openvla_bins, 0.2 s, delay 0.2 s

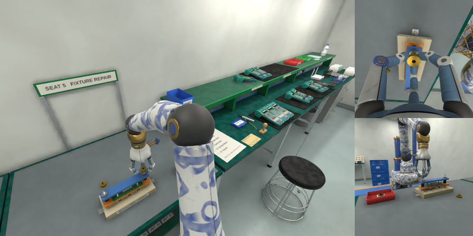R -157 232 742, 0 83 55, 22 54 -81, 24, tips 0 -21 146, 17 10 146, -17 10 146. Base. Camera 723, 0 -84 -54

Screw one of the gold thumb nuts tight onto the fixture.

128 131 130 128 128 128 16 128 128 128 128 128 128 128 128 128 128 128 128
